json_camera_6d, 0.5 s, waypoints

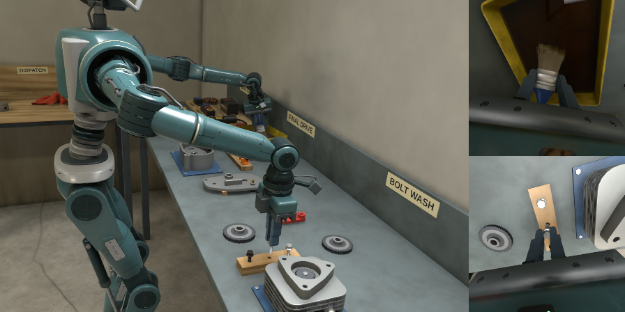R 87 189 972, -7 93 37, 33 37 -87, 12. L 111 -122 1795, 16 85 51, -99 15 6, 38. Base. Camera 606, 5 -93 -37
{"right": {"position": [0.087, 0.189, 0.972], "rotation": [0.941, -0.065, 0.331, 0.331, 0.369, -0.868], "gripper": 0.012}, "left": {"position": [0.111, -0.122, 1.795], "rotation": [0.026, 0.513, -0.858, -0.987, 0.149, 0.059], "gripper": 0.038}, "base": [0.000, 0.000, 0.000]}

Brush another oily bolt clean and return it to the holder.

{"right": {"position": [0.085, 0.202, 0.976], "rotation": [0.939, -0.037, 0.342, 0.330, 0.380, -0.864], "gripper": 0.000}, "left": {"position": [0.111, -0.122, 1.795], "rotation": [0.026, 0.513, -0.858, -0.987, 0.149, 0.059], "gripper": 0.028}, "base": [0.000, 0.000, 0.000]}
